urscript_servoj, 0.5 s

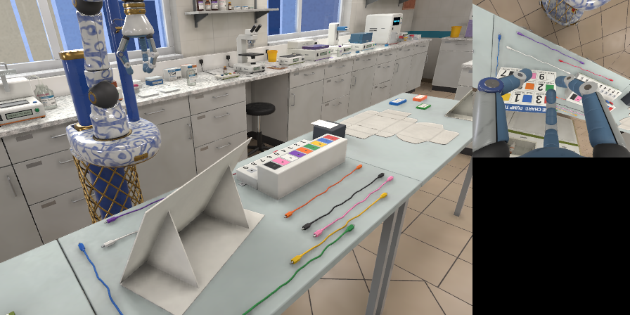R joints -17 1 -13 87 0 92 -80, 425 23 456, 1 -1 -100, 11 99 0, 34, tips 0 -43 147, 14 8 146, -14 8 147. Torso joints 582. Base. Camera 1335 -393 593, -69 58 -42, 66 75 -4
servoj([-0.2979, 0.0183, -0.2349, 1.5138, -0.0013, 1.6042, -1.3969])
rq_move(194)
set_thumb([0.000, -0.043, 0.147])
set_index([0.014, 0.008, 0.146])
set_middle([-0.014, 0.008, 0.147])
set_torso([0.582])
set_base([0.000, 0.000, 0.0000])

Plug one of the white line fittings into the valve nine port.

servoj([-0.3715, 0.1163, -0.1931, 1.6582, 0.0043, 1.3355, -0.5137])
rq_move(195)
set_index([0.014, 0.008, 0.147])
set_base([0.000, 0.000, 0.0001])
